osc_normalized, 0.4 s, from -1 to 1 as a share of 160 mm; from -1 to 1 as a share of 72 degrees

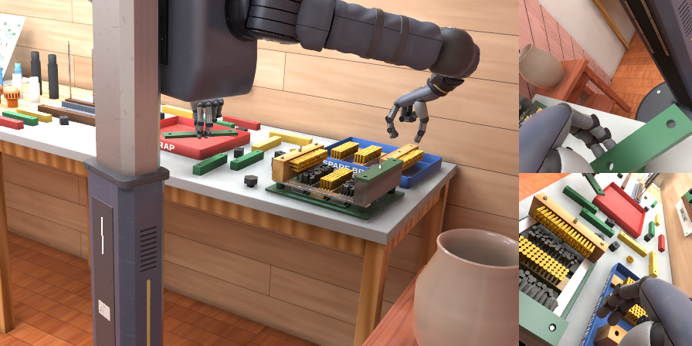R 566 -203 152, 0 0 -100, -21 98 0, 46, tips 14 16 124, 24 77 125, 6 77 125, -10 40 66, -22 39 59. L 251 222 108, 0 -1 -100, 38 93 0, 29, tips 15 -25 124, 24 -69 125, 6 -69 125, -10 -42 57, -22 -42 51. Base. Camera -775 -1063 561, 66 68 -32, 73 -68 6

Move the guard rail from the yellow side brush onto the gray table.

[0.000, 0.000, 0.000, 0.000, 0.000, 0.000, 0.05, 0.000, 0.000, 0.000, 0.000, 0.000, 0.000, 0.000, 0.000, 0.000, 0.000, 0.000, 0.000, 0.000, 0.000, 0.000, -0.310, 0.505, -0.155, -0.002, -0.002, -0.165, 0.70, 0.000, 0.000, 0.000, 0.000, 0.000, 0.000, 0.000, 0.000, 0.000, 0.000, 0.000, 0.000, 0.000, 0.000, 0.000, 0.000, 0.000, 0.000]
